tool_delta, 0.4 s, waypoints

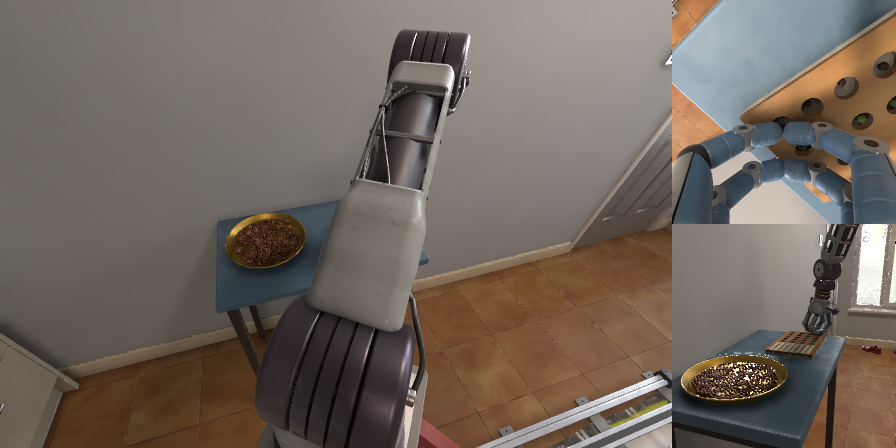R 222 687 723, 6 98 19, -96 0 29, 1, tips 18 -9 130, 18 8 130, -18 6 131, -18 -6 132. Head -69 42. Camera 707, 0 66 75, 100 0 0

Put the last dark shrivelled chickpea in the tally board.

R500500500500500500506t500496500i500503500m500504499r500496499
